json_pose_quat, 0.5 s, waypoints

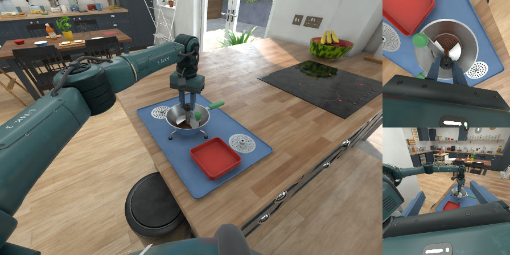R 359 -238 437, 31 94 -13, 93 -28 23, 110. L 625 134 134, 0 0 -100, 19 98 0, 29. Base. Head 11 41. Camera 111 16 486, 74 15 -66, 20 -98 0
{"right": {"position": [0.359, -0.238, 0.437], "rotation": [0.323, -0.554, -0.506, -0.577], "gripper": 0.110}, "left": {"position": [0.625, 0.134, 0.134], "rotation": [0.002, 0.094, 0.996, 0.000], "gripper": 0.029}, "base": [0.000, 0.000, 0.000], "head": [0.200, 0.720]}

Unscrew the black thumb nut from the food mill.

{"right": {"position": [0.360, -0.237, 0.436]}, "left": {"position": [0.626, 0.135, 0.132], "rotation": [0.002, -0.386, 0.922, -0.001], "gripper": 0.018}}
